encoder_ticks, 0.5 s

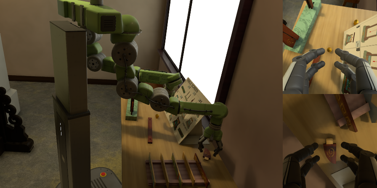R joints 36 7 52 32 144 110 -14, 477 -485 56, 0 0 -100, -55 84 0, 54, tips 18 -35 147, 18 35 147, -18 35 147, -18 -35 146. L joints -48 14 61 17 100 136 -28, 471 -64 157, 18 50 -85, 94 -34 -1, 24, tips 19 20 146, 18 -20 147, -18 -20 147, -18 20 146. Torso joints 730. Base. Camera -442 -1062 842, 54 73 -43, 82 -56 8
2456,2127,2635,2412,3691,3300,1883,54,18,-35,147,18,35,147,-18,35,147,-18,-35,146,1498,2205,2747,2242,3182,3596,1731,24,19,20,146,18,-20,147,-18,-20,147,-18,20,146,730,0,0,2048

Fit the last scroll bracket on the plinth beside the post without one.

2456,2163,2546,2402,3734,3211,1924,55,18,-35,147,18,35,147,-18,35,147,-18,-35,147,1498,2204,2748,2242,3182,3596,1730,23,19,20,146,18,-20,147,-18,-19,147,-18,19,146,730,0,0,2048
